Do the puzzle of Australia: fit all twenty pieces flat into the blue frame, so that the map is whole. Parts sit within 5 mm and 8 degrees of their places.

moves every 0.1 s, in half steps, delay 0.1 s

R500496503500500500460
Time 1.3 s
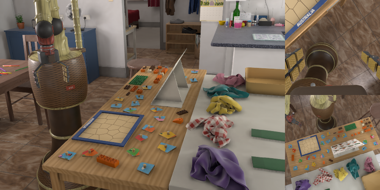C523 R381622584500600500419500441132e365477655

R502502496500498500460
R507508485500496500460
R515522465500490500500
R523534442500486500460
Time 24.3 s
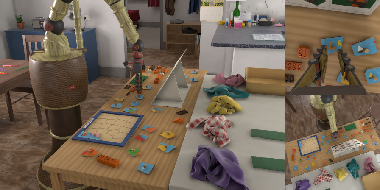C523 R488664670499600499485499401025e433507686

hold
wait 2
R496498498
hold
hold
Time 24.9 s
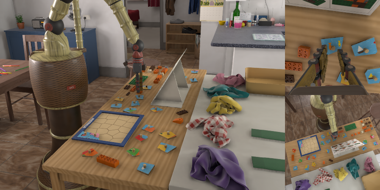C523 R488664670499600500485500401025e433507686

hold
R499512498
R499530498
R497540500
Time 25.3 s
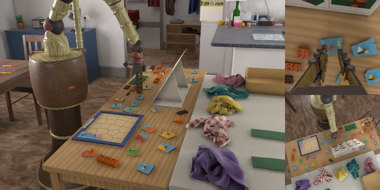C523 R488666670499600500485500401025e434507686

R499534498500500497475
R499522498
R497508500
hold
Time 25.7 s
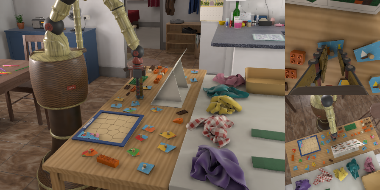C523 R488673669500600500485500401024e437513684

hold
hold
hold
R497472500
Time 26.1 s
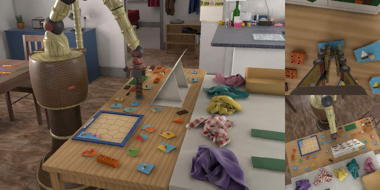C523 R488673669500600500485500401010e437513685

R497446500500502500500
R498418490500506500500
R491412477500512500500
R488430452500524500500
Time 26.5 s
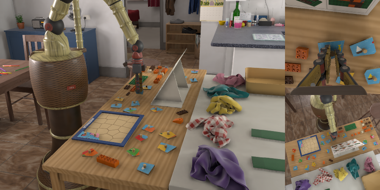C523 R488662668500600500482500402009e433507685

R484460428501536502500
R479486400500544503500
R475494381498548501500
R471498371498548501500
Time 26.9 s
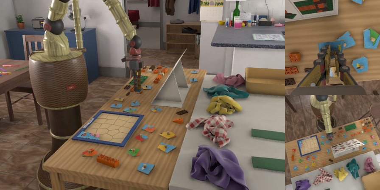C523 R485655652500600501458500409009e427502678

R468496368499548498500
R470496367497550500500
R470494367497550500500
R472496366498550501500
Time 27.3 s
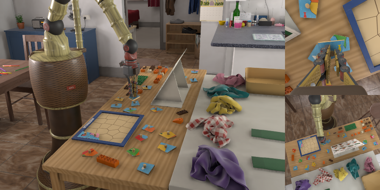C523 R479655625500600501429501429009e424504664

R472498366498548501500
R472498366497548500500
R470498367497550500500
R470494367497550500500
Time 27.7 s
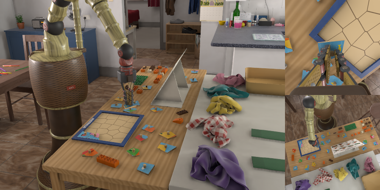C523 R474655597500600501409501458009e420510649

R470496367497548500500
R470498367497548500500
R470504367498550501500
R471512369498550501500
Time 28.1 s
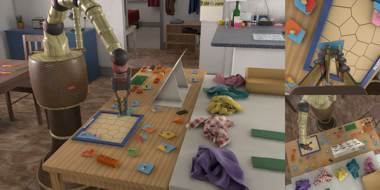C523 R468655570500600501400500491009e416519635

R473524375497548500500
R477532394496546501500
R480534416496542501500
R485528444497530500500
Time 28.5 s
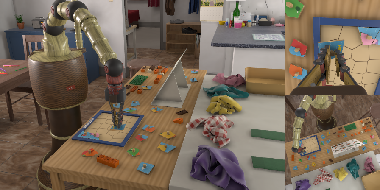C523 R463661546499600501403499525009e413536622

R491518467496518498500
R495508486496508498500
R498498497497504500500
R498496501
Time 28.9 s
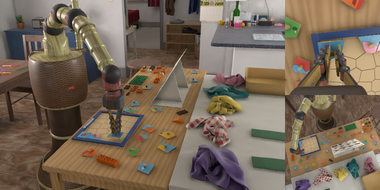C523 R462665539500600500407500537009e412545618

hold
R500500503
R499510506
R499522508500498500500
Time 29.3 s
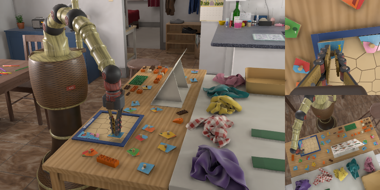C523 R462665539500600500407500537009e412546618

R497526507
R497520502
R499512498
R499506498
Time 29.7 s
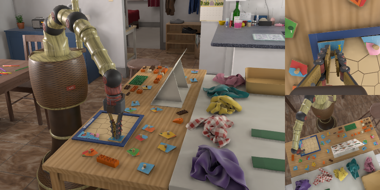C523 R462670540499600500407499536009e413549618

R499502498
hold
R498498501
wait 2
R498498501500500500516
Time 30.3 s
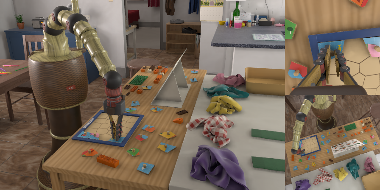C523 R462672539499600500407499536009e413551617

hold
hold
hold
hold
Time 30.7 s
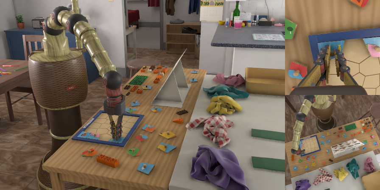C523 R463672539499600500407499536011e413552617

hold
hold
hold
hold
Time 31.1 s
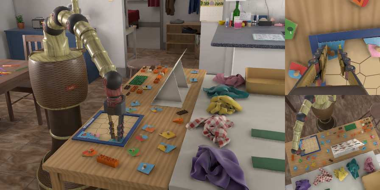C523 R463672539499600500407499536025e413552617

R497496502
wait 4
R498494504
hold
hold
R497496502
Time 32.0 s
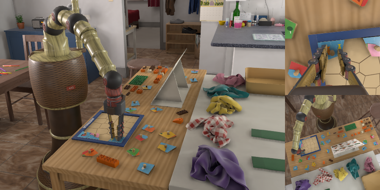C523 R463672539499600500407499536025e413551617

hold
R497494502
R498480501
R497460502
R493432507
R487410519
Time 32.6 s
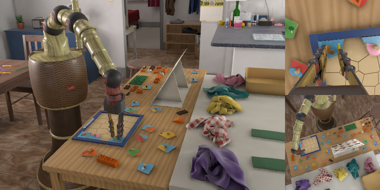C523 R463669539499600500407499536025e412548618

R476394536
R465388551
R453394569
R445408582
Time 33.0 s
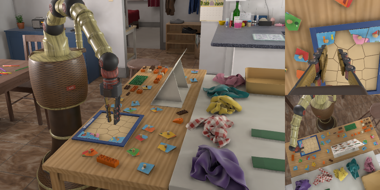C523 R458650546500600499407500536025e409527623

R441436590503500500500
R442460587
R448484578
R459494563
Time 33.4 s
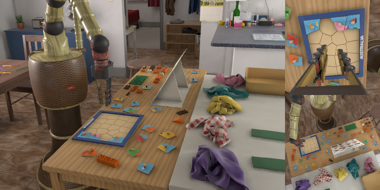C523 R447636563500600499407501536025e401504635

R471500545
R481498525
R489498512
hold
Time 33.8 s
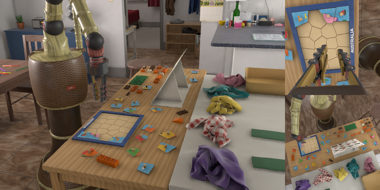C523 R441635572500600499407500536025e397498640

R497496502
hold
hold
B499505502
B496513507
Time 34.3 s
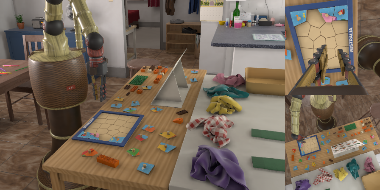C523 R441635573500600500407500536025e397498641

B493522512
B490531516
B487539520
B484546524
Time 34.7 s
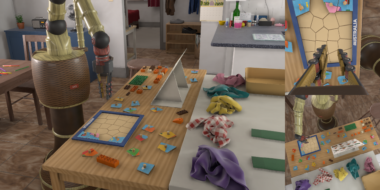C523 R449635582500600500406500533025e404498649

B483551527
B481556529
B480559530
B480559531
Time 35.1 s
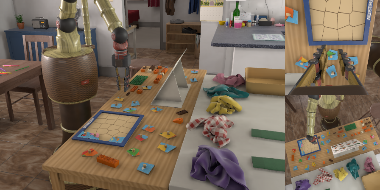C523 R471635608500600500403500526025e421498671

B481558531
B481556529
B482553527
B484547524
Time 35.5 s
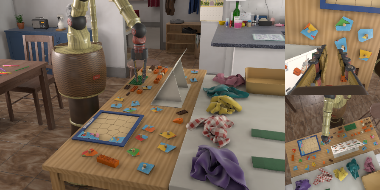C523 R494635640499600500402500518025e438498698

B487540521
B490532517
B492524512
B495514507
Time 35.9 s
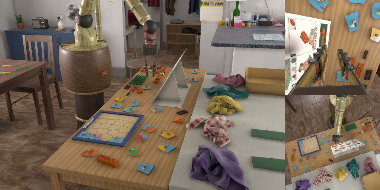C523 R508635663499600500401500512025e449498718

hold
hold
hold
hold
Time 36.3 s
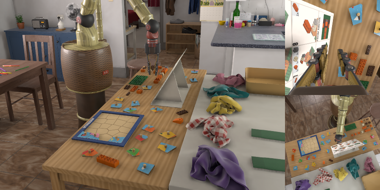C523 R511635668500600500401500511025e451498722

hold
hold
hold
hold
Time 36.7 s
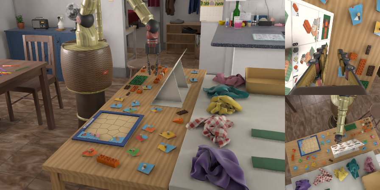C523 R511635668500600500401500511025e451498722

R503482508500496500500
R514462520500490500500
R527432542499480498500
R535412563500470500500
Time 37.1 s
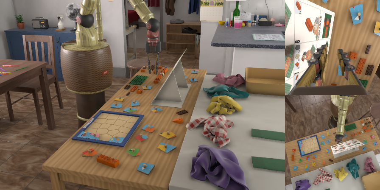C523 R512632670500600500400500507025e451496724

R541396589500464500500
R541390611503460500500
R535394627503460500500
R529404631503460500500
